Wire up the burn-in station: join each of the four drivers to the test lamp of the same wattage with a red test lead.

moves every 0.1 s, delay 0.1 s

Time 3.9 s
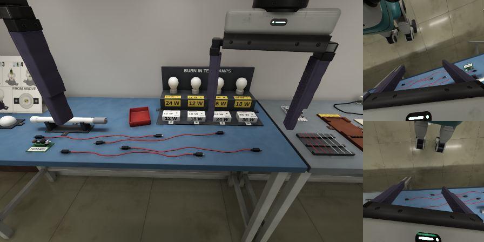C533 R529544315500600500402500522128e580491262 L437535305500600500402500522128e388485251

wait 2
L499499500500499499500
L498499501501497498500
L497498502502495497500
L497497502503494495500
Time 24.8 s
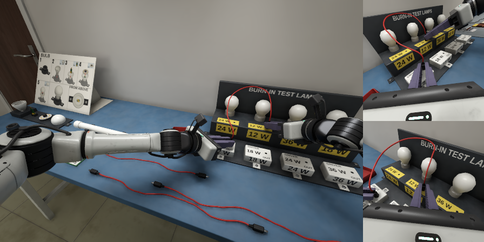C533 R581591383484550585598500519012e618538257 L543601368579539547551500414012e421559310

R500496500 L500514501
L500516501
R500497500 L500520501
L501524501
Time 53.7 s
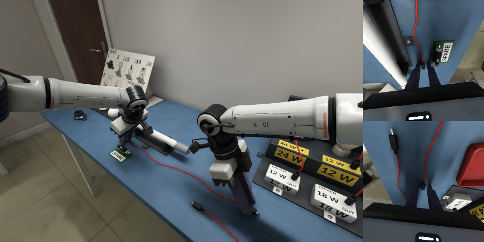C533 R543612311541587472557500582026e569527285 L438613382463587533445508417023e414529309

hold
hold
R500501500500500500474 L500503500500500500477
hold
hold
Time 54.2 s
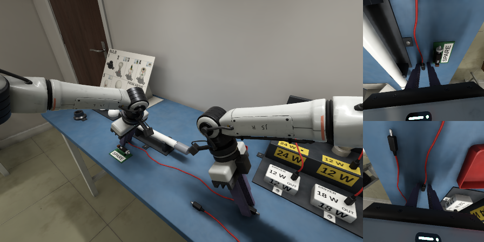C533 R543613311541587472557500582023e569527285 L438613382462586534445508417023e414529309

hold
L501503501500500499500
hold
hold
hold
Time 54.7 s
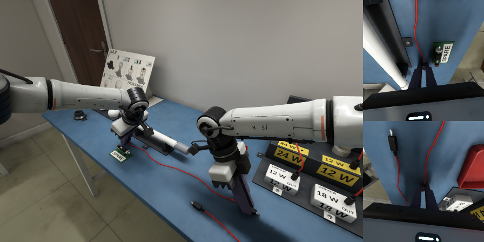C533 R543613311541587472557500582012e569527285 L438613382462586533446508416012e414529309

R500496501 L501498501
R500489501 L502492500500500499500
R500478502503501501500 L504479499500498497500
R501467502506503503500 L506467498500497494500
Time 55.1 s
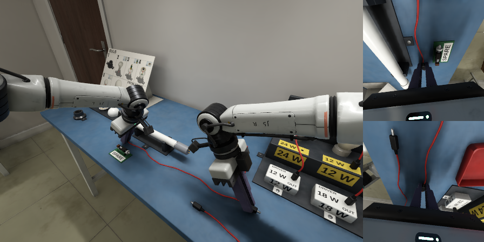C533 R543610311541587472557500582012e569526284 L439610381463587533446509416012e414528308

R504459502508505505500 L509458498499495490500
R506455503511506507500 L513454498499493486500
R509456505512506508500e530469476 L517456496499491485500
R512460507513507508500 L521460494500491484500
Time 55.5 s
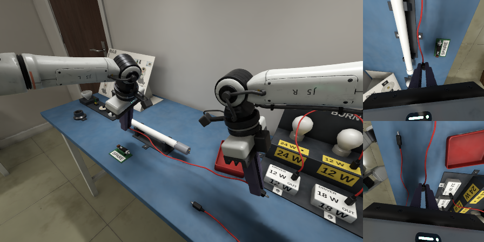C533 R545591313531594484563493577012e579514278 L443591381476592530456517412012e410522306

R515466510513507508500 L526466491500491484500
R517472511513507507500 L531472488499492484500e498489495
R519475512513507507500 L534475487499492484500
R520475513514506508500 L535475486499491484500
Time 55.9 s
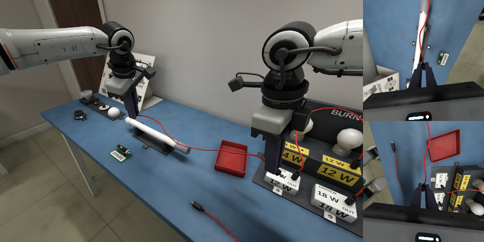C533 R553575318517599503573485566012e596504264 L458575376498596527476526406012e408515303

R520475513514506508500 L534476486499491484500
R519475512513507508500 L534475486500492484500
R520475512513507507500 L534475486500492484500
R520476512513506507500 L533475487499492484500
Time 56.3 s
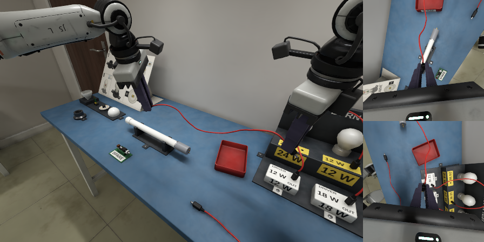C533 R561565323507598520581483557012e605503255 L471565370516595528493529405012e407514301

R517478511512506507500 L529478489499493486500
R514482509510505506500e513501481 L524482491500494488500
R509488507507503503500 L516488494500496492500
R505494503503501501500 L508494497500498496500
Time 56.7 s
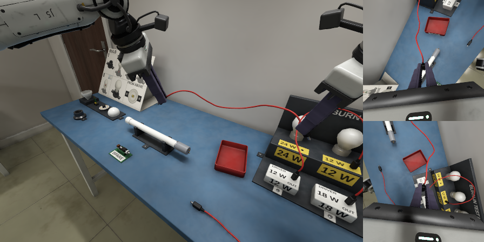C533 R568556328500593537587482546012e614505244 L484556365532590530510528405012e405512300

R502498501
L501500500
hold
hold
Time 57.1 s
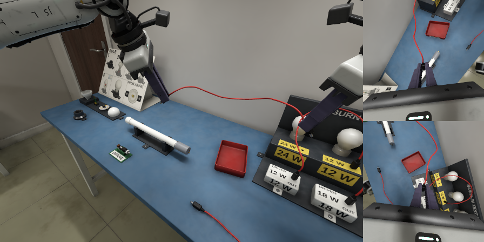C533 R569555328500593538587482546012e614505244 L485555365533590530511528405012e405512300

R500500500
R500500500500500501500
hold
B500500499
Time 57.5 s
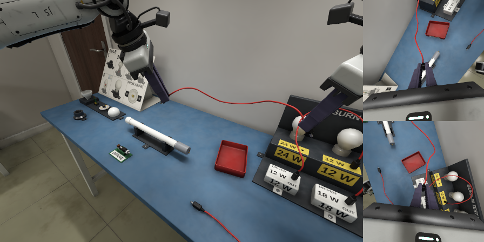C533 R569555328499593537587482546012e615505244 L485555365532590530511528405012e405512300

B499500493
B497500481
B495500466
R501499499501501500500 L502499500 B494500454
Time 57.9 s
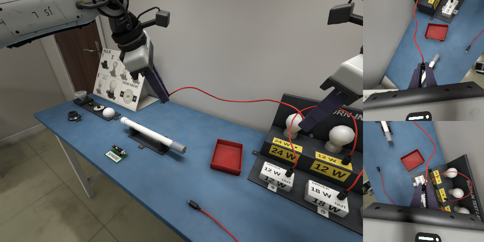C533 R569555328499593537587482546012e615505244 L485555365533590530511528405012e405512300

B493500444
R501500500500500500500 L501500500 B492501436
B491501430
R500500499 B491501428
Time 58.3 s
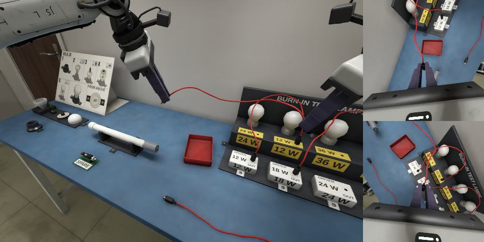C533 R569555328499593538587482546012e614505247 L485555365532590530510528405012e403512298

B491500429
L500500500 B491500432
B492501437
B493501446
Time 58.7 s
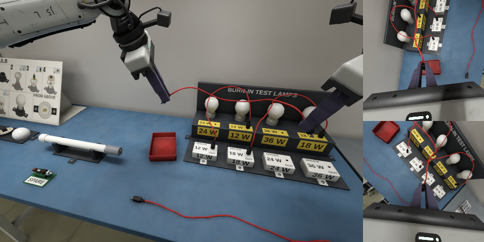C533 R569555328499592538587482546012e615505243 L485555365532590530511528405012e406512300

L499500500 B494500457
L499500500 B496500469
R499500501 B498500482
L498500501
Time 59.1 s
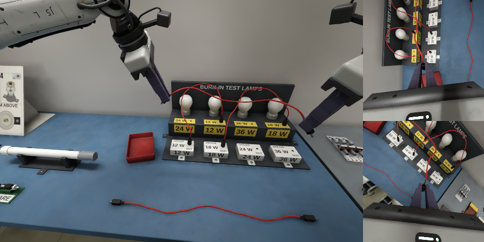C533 R569555328499592538587482546012e615505244 L485555365532590530511528405012e405512300

hold
L499500500
R500500500
hold
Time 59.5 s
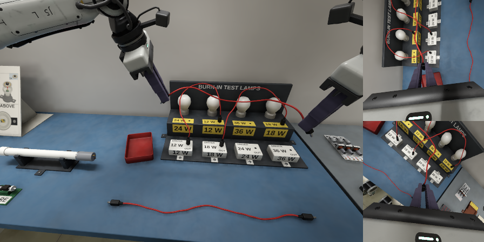C533 R569555328499593538587482546012e615505244 L485555365532590530511528405012e405512300

hold
R504503503502501501500 L506501499500499498500
R509507507504502502500 L514503498500497495500
R516512513507503505500 L525507497500495491500
R521516518511505507500 L534509496500494488500
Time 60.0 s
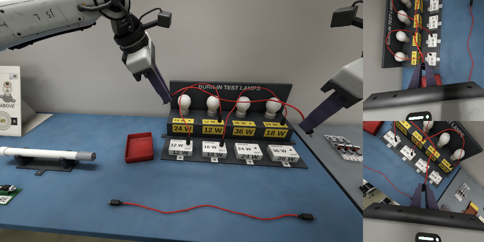C533 R572557330498591542589482543012e618508241 L489556365536588531515528405012e406514301

R526520521513506507500 L540511495500493485500
R528521522514506507500 L543511495500492484500
R528521523514507508500 L544511496499491483500
R529521523514507508500 L544511496499491483500e509505506
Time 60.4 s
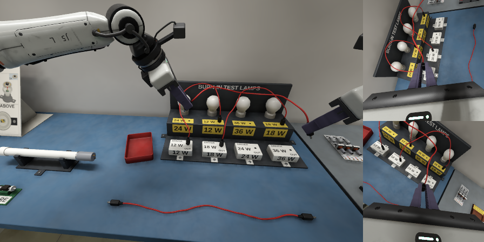C533 R583566340493580559594486531012e626520234 L507561363551578536532522408012e408518303

R528520522514506508500 L543511497500492484500
R525519521513506507500 L543510499500492485500
R519516518511506506500 L543510507500493487500
R512514515509504505500 L542510515500495489500
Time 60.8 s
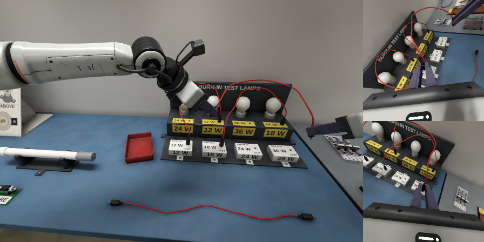C533 R595575350490566574598492520012e630529230 L527566363563565543547512413012e416521307

R505512513507503504500 L542510523500496491500
R500510511506503503500 L542509528500496493500
R499508510505503503500e499503505 L541509530500496494500
R498508510505502503500 L541508531501496494500
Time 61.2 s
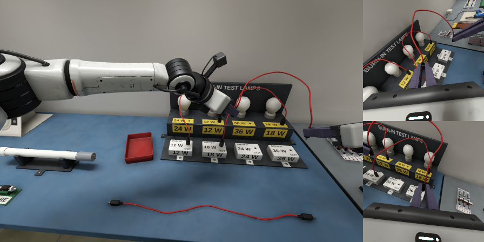C533 R597580355490558581599496515012e630532230 L543570371567558546553506415012e429526311

R498510510505502502500 L540509531501496494500
R499512510504502502500 L538511529500496495500
R499515509503502502500 L530515524500497496500
R499519508503501502500 L522519518501498497500
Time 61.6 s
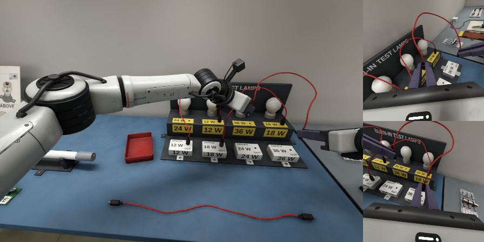C533 R596584359491552585599499511012e629535233 L561575384570552549557501418012e450535313

R500519506 L512518512
R500515503 L505515506
R500508501 L500509503
R500504501
